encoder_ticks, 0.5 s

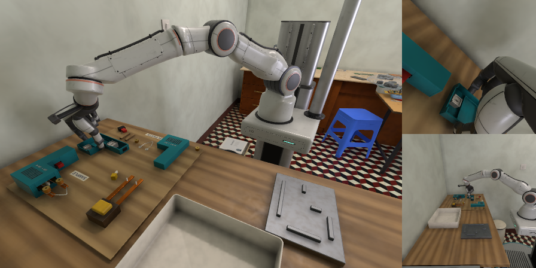R joints 31 57 51 -62 74 46, 659 -508 37, -21 -2 -98, 9 -100 1, 42, tips 21 23 176, 22 111 178, 9 61 99, -14 57 88, -30 57 79. Torso joints 479. Base. Camera 925 174 433, -71 -48 -51, -57 82 0
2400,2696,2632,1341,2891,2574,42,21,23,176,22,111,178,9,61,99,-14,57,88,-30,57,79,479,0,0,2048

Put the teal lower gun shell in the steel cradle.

2398,2675,2641,1341,2895,2564,27,24,53,171,25,80,172,9,62,91,-14,59,81,-30,59,73,479,0,0,2048
